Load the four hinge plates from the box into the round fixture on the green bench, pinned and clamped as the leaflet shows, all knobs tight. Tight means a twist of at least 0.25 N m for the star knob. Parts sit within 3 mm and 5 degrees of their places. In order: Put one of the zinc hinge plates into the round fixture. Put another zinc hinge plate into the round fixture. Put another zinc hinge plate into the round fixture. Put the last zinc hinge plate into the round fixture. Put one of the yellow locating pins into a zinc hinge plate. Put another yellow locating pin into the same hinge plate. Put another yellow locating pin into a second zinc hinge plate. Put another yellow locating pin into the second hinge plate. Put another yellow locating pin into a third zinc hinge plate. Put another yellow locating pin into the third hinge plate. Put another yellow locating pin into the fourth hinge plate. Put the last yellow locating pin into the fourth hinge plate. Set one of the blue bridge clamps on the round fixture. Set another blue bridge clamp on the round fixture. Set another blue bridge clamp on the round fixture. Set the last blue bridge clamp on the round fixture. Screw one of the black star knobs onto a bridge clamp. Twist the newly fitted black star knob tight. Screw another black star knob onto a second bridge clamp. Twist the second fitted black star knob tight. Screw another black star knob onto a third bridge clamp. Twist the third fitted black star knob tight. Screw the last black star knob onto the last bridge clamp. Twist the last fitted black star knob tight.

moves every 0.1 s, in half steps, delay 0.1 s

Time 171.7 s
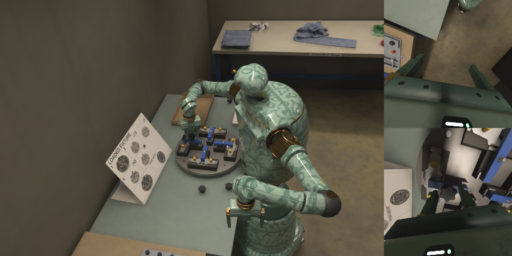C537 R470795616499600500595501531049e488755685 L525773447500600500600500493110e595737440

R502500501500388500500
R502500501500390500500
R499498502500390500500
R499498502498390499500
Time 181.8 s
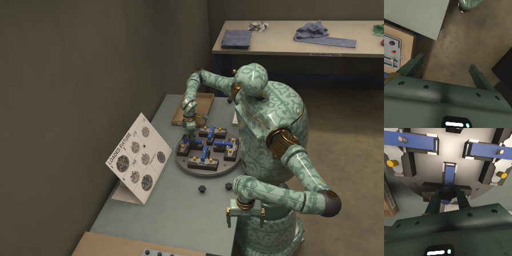C537 R470795616499600499501499400035e486737687 L525773447500600500600500493110e595736440

R500500500500608500500e499504498
R499500502500610500500
R499500502500612500500
R499500502500612500500
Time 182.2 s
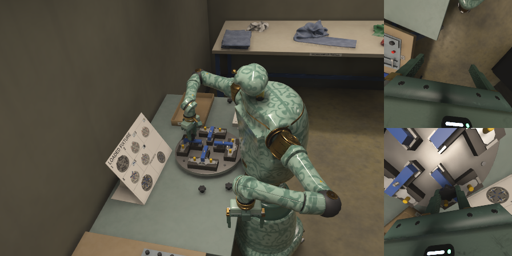C537 R470795616499600500429499430035e486738687 L525773447500600500600500493110e595737440

R499500502500612500500
R500500500500612500500
R500500500500610500500
R499500502500610500500
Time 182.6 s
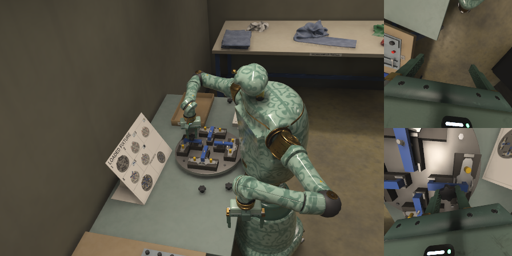C537 R470795616499600500400499506035e486741687 L525773447500600500600500493110e595737440

R499500502500612500500
R501500502500612500500
R502500501500610500500
R502500501500610500500
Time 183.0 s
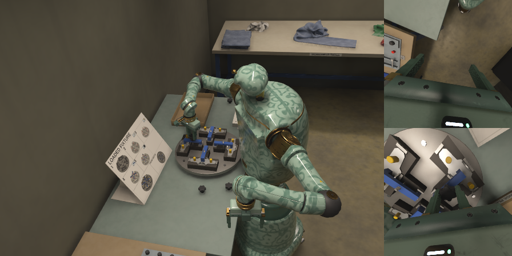C537 R470795616499600500437499578035e486745687 L525773447500600500600500493110e595737440

R502500501500612500500
R502500501500612500500
R502500501500610500500
R502500501500610500500
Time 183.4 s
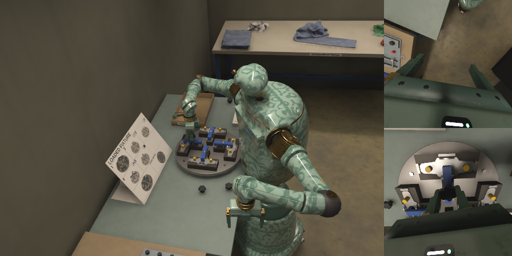C537 R470795616499600500515500599035e487748687 L525773447500600500600500493110e595737440

R500500500500612500500
R500500500500610500500
R500500500500610500500
R500500500500612500500
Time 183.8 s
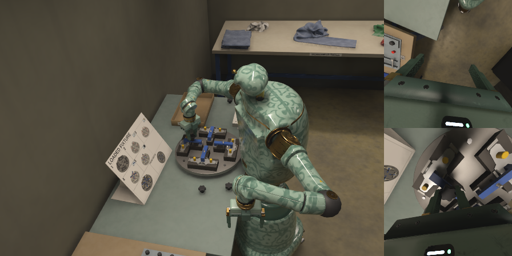C537 R470795616499600500583501556035e487753686 L525773447500600500600500493110e595737440

R500500500500606500500
R500500500500596500500
R500500500500572500500
R500500500500534500500
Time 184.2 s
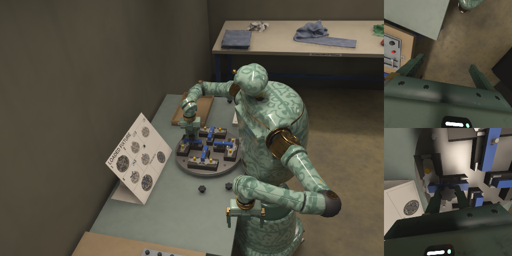C537 R470796616499600499599501484035e488757685 L525773447500600500600500493110e595737440

hold
hold
R500500500500500500514
hold
hold
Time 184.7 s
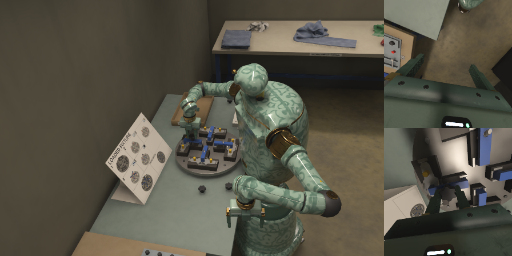C537 R470796616499600499597501476046e488758685 L525773447500600500600500493110e595737440

hold
R502498501500494500500
R502498501500462500500
R500500500500428500500
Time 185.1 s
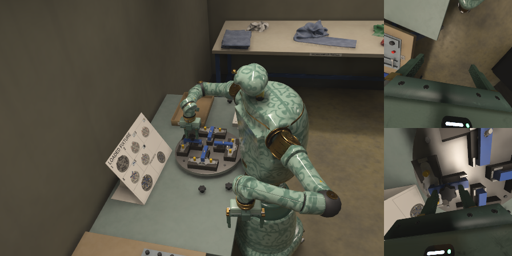C537 R470796616499600499597500477049e488758685 L525773447500600500600500493110e595737440

R500500500500406500500
R500498500500394500500
R502498501500390500500
R502500501500390500500
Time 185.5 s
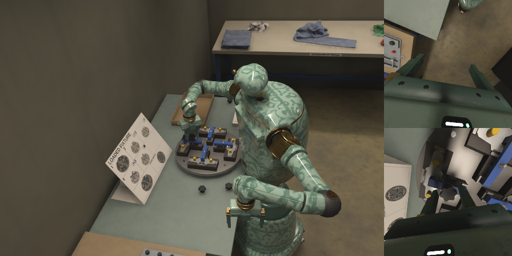C537 R470796616500600500591501541049e488754686 L525773447500600500600500493110e595737440

R500500500500390500500
R499498502500390500500
R499498502498390499500
R502498501498390499500
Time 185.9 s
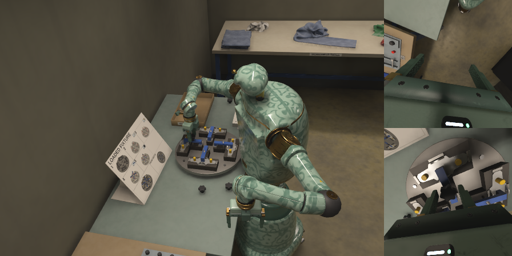C537 R470796616499600500531500595049e487749686 L525773447500600500600500493110e595737440

R500500500499390502500
R500500500499388502500
R500498500500388500500
R502498501500390500500
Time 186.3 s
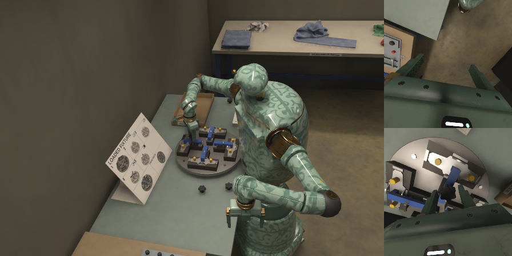C537 R470796616499600500451499587049e487746687 L525773447500600500600500493110e595737440

R502500501500390500500
R500500500500390500500
R500498500500390500500
R500498500500388500500
